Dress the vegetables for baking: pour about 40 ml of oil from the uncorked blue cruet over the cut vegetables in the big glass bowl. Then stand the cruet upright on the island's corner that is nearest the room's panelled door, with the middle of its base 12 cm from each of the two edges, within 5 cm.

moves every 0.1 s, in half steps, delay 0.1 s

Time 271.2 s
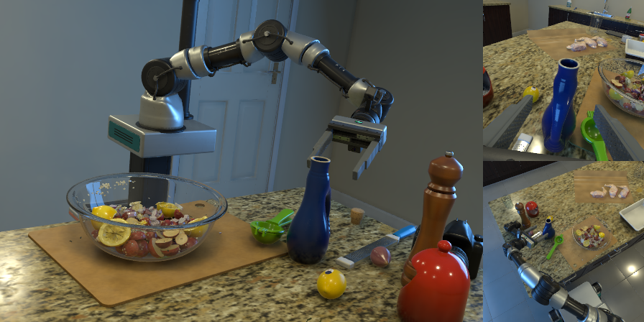C515 R560579542454542422414500551096e527519649

R459530434
R454532428500500500489
R453534424
R456532429500498500496
R462528437
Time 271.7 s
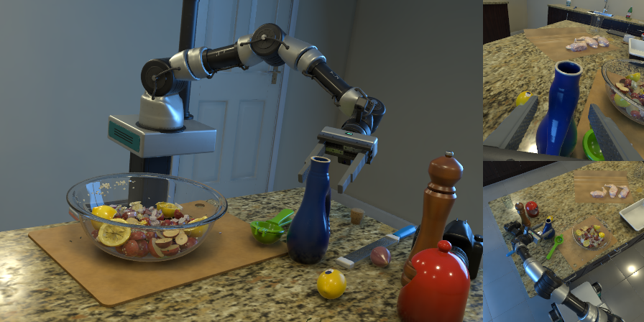C515 R551585529454542422414500551075e526523641

R469520449
R479516463
R486510475
R493506488
hold
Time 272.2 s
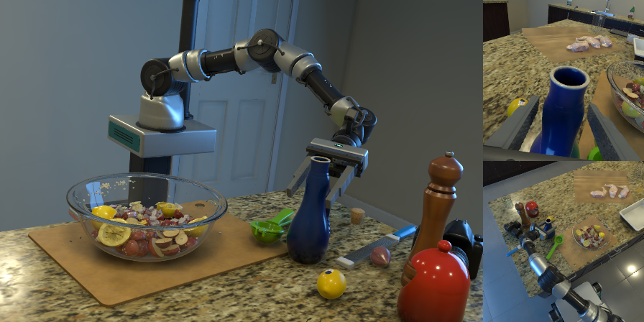C515 R546589520454542422414500550076e525526636

hold
R500500500500500500460
R500500500500500500460
R500500500500500500460
R500500500500500500460
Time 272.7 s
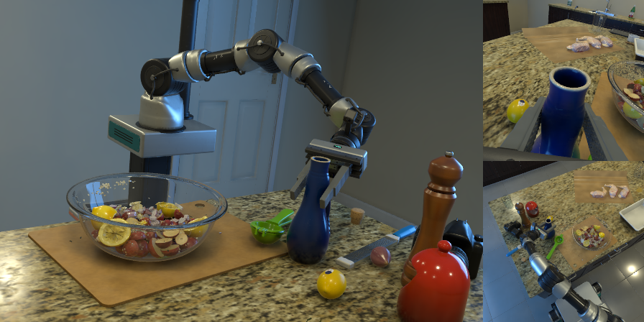C515 R546589519454542422414500550045e524526636

R498500499500500500490
R500500500500500500490
R500500500500500500490
hold
hold
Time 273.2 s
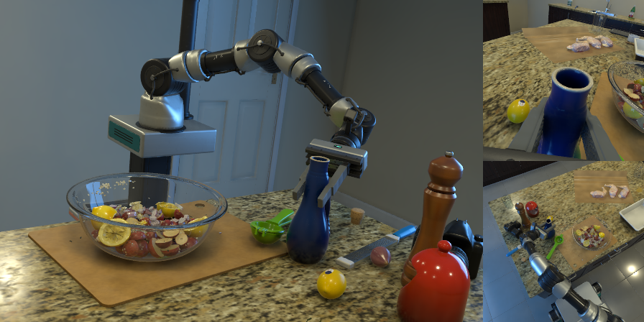C515 R546589519454542422414500550044e524526636

hold
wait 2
R501498504498500501500
R504496509493500504500
R508492515488500507500
R513488520485500510500
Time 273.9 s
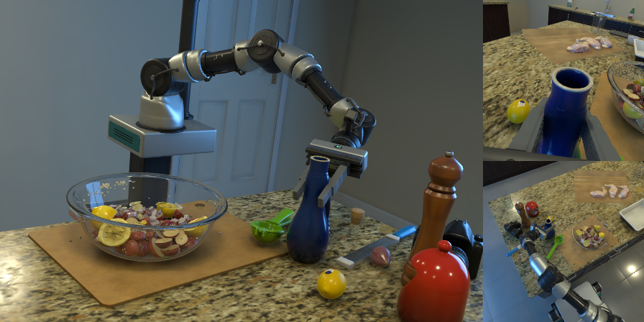C515 R546589520454540421414500550044e526526638

R516478525482500511500
R515462527480500513500
R509432527480500511500
R500404523483500510500
R475386514
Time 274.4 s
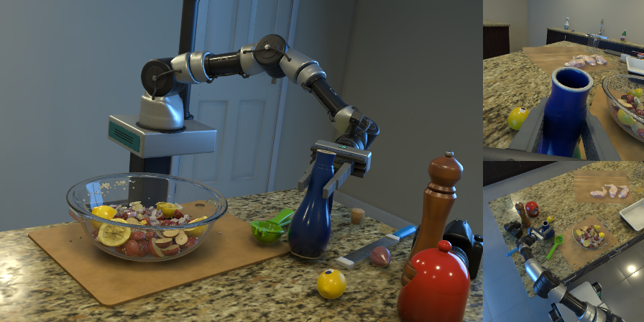C515 R549582525451525416414500550044e529527645

R453380503494498505500e471410527
R426390495502498507500e456396523
R407404492507496510500
R390424491512496516500
R382440491517494521500
